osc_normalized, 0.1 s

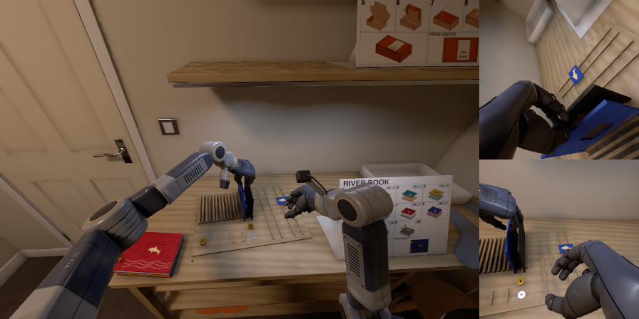R 443 -201 239, 16 46 -88, 89 -44 -7, 28, tips 15 25 125, 24 69 125, 6 68 125, -10 41 66, -21 39 60. L 647 -88 175, 33 2 -94, -4 100 1, 8, tips 15 -35 124, 24 -58 126, 6 -58 125, -10 -40 66, -21 -39 60. Base. Camera 122 -14 665, 82 -9 -57, -11 -99 0

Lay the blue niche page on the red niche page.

[0.000, 0.002, -0.001, 0.000, 0.000, 0.000, 0.41, 0.000, 0.000, 0.000, 0.000, 0.000, 0.000, 0.000, 0.000, 0.000, 0.000, 0.000, 0.000, 0.000, 0.000, 0.000, 0.000, 0.005, 0.000, 0.000, 0.000, 0.000, 0.84, 0.000, 0.000, 0.000, 0.000, 0.000, 0.000, 0.000, 0.000, 0.000, 0.000, 0.000, 0.000, 0.000, 0.000, 0.000, 0.000, 0.000, 0.000]
